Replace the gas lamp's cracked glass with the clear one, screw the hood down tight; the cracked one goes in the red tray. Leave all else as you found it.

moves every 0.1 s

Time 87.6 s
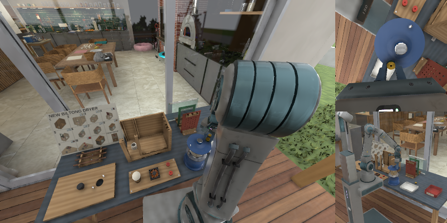C541 R556638347500600500419500559023e530524284

R499500499500441500500
R500500499500441500500
R500500499500441500500
R500500498500441499500
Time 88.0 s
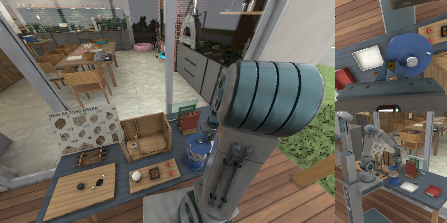C541 R556638347500600500402500480023e531524284

R500500499500442499500
R500500499500442500500
R500500499500441500500
R500500499500441499500
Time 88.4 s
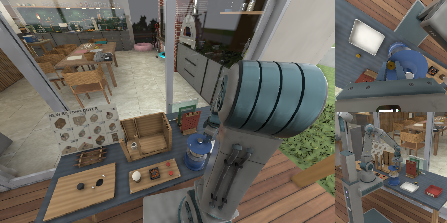C541 R556638347500600500448500414023e531524284

R500500499500442499500
R501500499500442500500
R501500500500441500500
R501500500500441500500
